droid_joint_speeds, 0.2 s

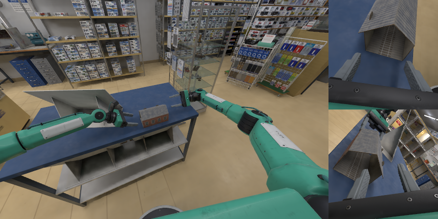R joints 68 34 -76 51 -19 76 24, 735 -166 927, -6 99 -12, 55 13 82, 55. L joints 75 47 -92 97 110 -28 140, 654 104 875, 29 -76 -58, -93 -36 -1, 84. Torso joints 594. Camera 140 -13 1393, 74 -12 -66, -16 -99 0

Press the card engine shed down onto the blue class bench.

[0.06, 0.22, 0.02, 0.16, 0.03, 0.07, 0.11, 0.46, 0.24, 0.31, -0.27, 0.64, -0.43, 0.22, 0.59, 0.21, 0.009]
